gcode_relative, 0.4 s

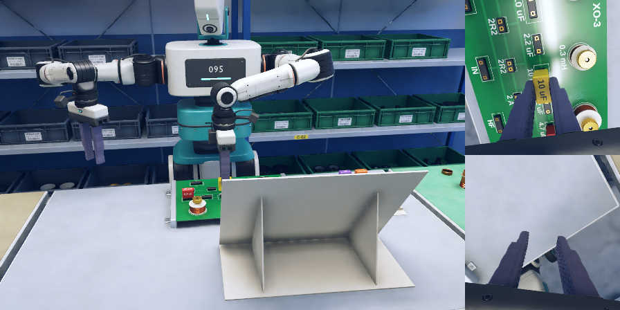R 330 -390 958, 0 0 -100, -69 -73 0, 40. L 425 -5 902, 0 0 -100, 100 0 0, 21. Base. Camera 1439 -119 1423, -91 12 -40, 14 99 0

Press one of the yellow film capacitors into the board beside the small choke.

T2 G91 G1 X-0.1 Y-0.1 Z-11.9 A0.0 B0.0 C0.0 S0.0
